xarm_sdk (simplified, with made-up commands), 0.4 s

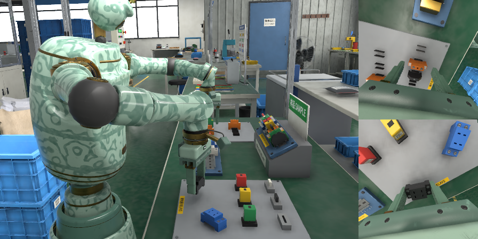R 429 -300 42, 0 0 -100, -36 -93 0, 57. L 471 248 67, 0 1 -100, -100 1 0, 70. Base. Camera 445 -1066 427, -7 96 -26, 100 7 -3
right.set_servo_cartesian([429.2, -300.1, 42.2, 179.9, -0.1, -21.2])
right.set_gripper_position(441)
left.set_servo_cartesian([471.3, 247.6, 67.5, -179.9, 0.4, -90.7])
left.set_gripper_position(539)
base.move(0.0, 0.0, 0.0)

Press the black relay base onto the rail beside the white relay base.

right.set_servo_cartesian([440.3, -231.8, 42.0, 180.1, -0.4, -39.0])
right.set_gripper_position(364)
left.set_servo_cartesian([471.5, 247.9, 67.3, -179.9, 0.4, -90.7])
base.move(0.0, 0.2, 0.0)
